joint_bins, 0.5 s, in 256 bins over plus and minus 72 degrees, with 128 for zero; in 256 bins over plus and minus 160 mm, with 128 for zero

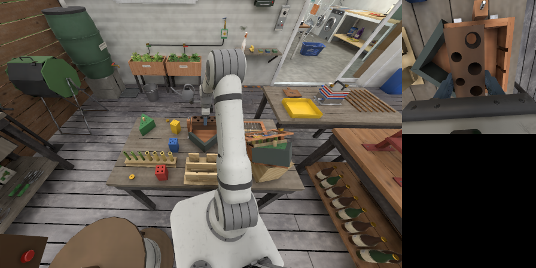R joints 10 39 97 0 45 -81, 618 -94 159, 0 0 -100, 95 -32 0, 58. Torso joints 562. Base. Head -17 50. Camera -2 127 789, 62 -19 -76, -29 -96 0

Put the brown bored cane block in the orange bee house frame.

128 130 128 128 125 129 111 128 128 128 128 128 128
